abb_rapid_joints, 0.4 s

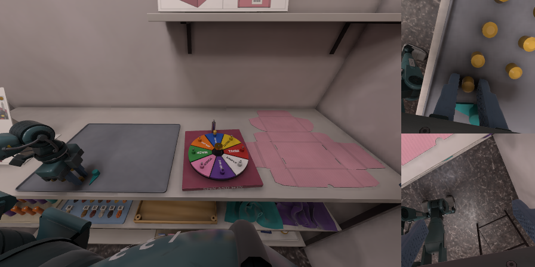R joints -6 108 18 114 -69 93 -152, 352 -398 1052, 0 0 -100, 0 -100 0, 110. L joints 97 112 -107 118 -97 82 -63, 250 512 869, 0 0 -100, 94 35 0, 24. Torso joints 363. Base. Head 16 40. Camera 111 23 1300, 74 21 -64, 27 -96 0
T_ROB_R: MoveAbsJ [-5.7,108.3,17.5,113.6,-68.8,92.8,-152.1], vmax, fine, tool0;
T_ROB_R: g_MoveTo 110.0;
T_ROB_L: MoveAbsJ [96.9,112.3,-106.6,117.6,-97.1,81.9,-63.5], vmax, fine, tool0;
T_ROB_L: g_MoveTo 23.9;
Set_torso [362.5];
Set_base [0.0,0.0,0.0];
Set_head [15.8,40.0];

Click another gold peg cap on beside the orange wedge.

T_ROB_L: MoveAbsJ [96.9,112.4,-106.4,117.5,-97.1,82.1,-63.6], vmax, fine, tool0;
T_ROB_L: g_MoveTo 0.0;
Set_base [-0.1,0.1,0.0];
